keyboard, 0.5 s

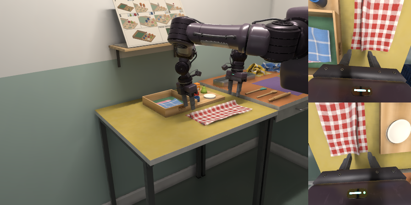R 415 474 1336, -11 99 -9, -49 2 87, 50. L 149 475 1185, 13 99 5, 49 -2 -87, 50. Base. Camera 539, -2 35 94, 100 6 0

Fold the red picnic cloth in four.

R> d4 f31 s6 i1 q1 j1 x17 L> d7 f31 s6 i1 q1 x18
